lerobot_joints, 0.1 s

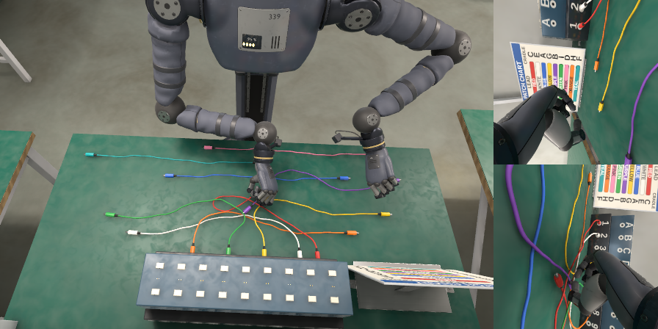R joints 15 12 -73 103 -34 -82 17, 405 -5 824, 45 -54 -72, 74 68 -5, 0, tips 18 35 106, 19 57 107, 6 44 74, -10 40 66, -21 39 59. L joints -7 70 -38 132 -15 -73 40, 386 389 908, 20 67 -72, -96 28 0, 9, tips 18 -30 106, 17 -65 108, 7 -43 74, -10 -41 66, -21 -39 60. Torso joints 785. Base. Camera 791 -37 1760, -49 1 -87, -2 100 2
{"right_j1.pos": 14.8, "right_j2.pos": 12.2, "right_j3.pos": -73.2, "right_j4.pos": 102.6, "right_j5.pos": -33.9, "right_j6.pos": -81.9, "right_j7.pos": 16.8, "right_grip.pos": 0, "right_thumb_x.pos": 17.8, "right_thumb_y.pos": 35.3, "right_thumb_z.pos": 105.9, "right_index_x.pos": 18.8, "right_index_y.pos": 57.2, "right_index_z.pos": 107.1, "right_middle_x.pos": 6.1, "right_middle_y.pos": 43.6, "right_middle_z.pos": 74.0, "right_ring_x.pos": -10.0, "right_ring_y.pos": 40.0, "right_ring_z.pos": 65.6, "right_little_x.pos": -20.9, "right_little_y.pos": 38.8, "right_little_z.pos": 59.0, "left_j1.pos": -7.4, "left_j2.pos": 70.0, "left_j3.pos": -38.2, "left_j4.pos": 131.7, "left_j5.pos": -14.6, "left_j6.pos": -73.3, "left_j7.pos": 40.4, "left_grip.pos": 10, "left_thumb_x.pos": 18.0, "left_thumb_y.pos": -29.6, "left_thumb_z.pos": 106.4, "left_index_x.pos": 17.4, "left_index_y.pos": -64.8, "left_index_z.pos": 108.2, "left_middle_x.pos": 6.7, "left_middle_y.pos": -43.2, "left_middle_z.pos": 73.7, "left_ring_x.pos": -9.8, "left_ring_y.pos": -40.7, "left_ring_z.pos": 66.0, "left_little_x.pos": -21.1, "left_little_y.pos": -38.9, "left_little_z.pos": 59.6, "t1.pos": 785.3, "forward.pos": 0.0, "left.pos": 0.0, "turn_left.pos": 0.0}

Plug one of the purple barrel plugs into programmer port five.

{"right_j1.pos": 14.5, "right_j2.pos": 12.5, "right_j3.pos": -73.9, "right_j4.pos": 100.3, "right_j5.pos": -34.1, "right_j6.pos": -79.3, "right_j7.pos": 18.5, "right_grip.pos": 1, "right_thumb_x.pos": 17.8, "right_thumb_y.pos": 35.4, "right_thumb_z.pos": 106.6, "right_index_x.pos": 18.8, "right_index_y.pos": 58.8, "right_index_z.pos": 108.0, "right_middle_x.pos": 5.7, "right_middle_y.pos": 44.0, "right_middle_z.pos": 74.6, "right_ring_x.pos": -10.1, "right_ring_y.pos": 40.1, "right_ring_z.pos": 65.6, "right_little_x.pos": -21.3, "right_little_y.pos": 39.3, "right_little_z.pos": 59.5, "left_j1.pos": -7.4, "left_j2.pos": 70.0, "left_j3.pos": -38.2, "left_j4.pos": 131.7, "left_j5.pos": -14.6, "left_j6.pos": -73.3, "left_j7.pos": 40.5, "left_grip.pos": 10, "left_thumb_x.pos": 18.5, "left_thumb_y.pos": -30.0, "left_thumb_z.pos": 106.7, "left_index_x.pos": 17.1, "left_index_y.pos": -63.8, "left_index_z.pos": 108.1, "left_middle_x.pos": 6.7, "left_middle_y.pos": -43.2, "left_middle_z.pos": 73.8, "left_ring_x.pos": -9.8, "left_ring_y.pos": -40.7, "left_ring_z.pos": 66.0, "left_little_x.pos": -20.8, "left_little_y.pos": -38.9, "left_little_z.pos": 59.7, "t1.pos": 785.4, "forward.pos": -0.1, "left.pos": 0.0, "turn_left.pos": 0.0}
